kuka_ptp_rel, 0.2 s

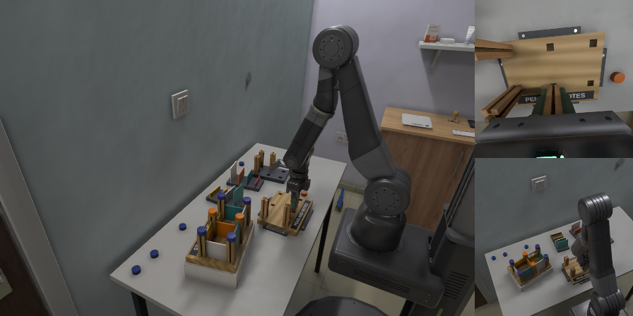R joints 2 36 124 0 20 -2, 345 -75 62, 0 0 -100, -1 -100 0, 23. Torso joints 463. Base. Camera 121 838 747, 41 -78 -47, -89 -46 1

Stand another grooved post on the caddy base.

PTP_REL {A1 0.06, A2 1.70, A3 0.15, A4 0.03, A5 -1.84, A6 -0.09}
GRIP(0.5)
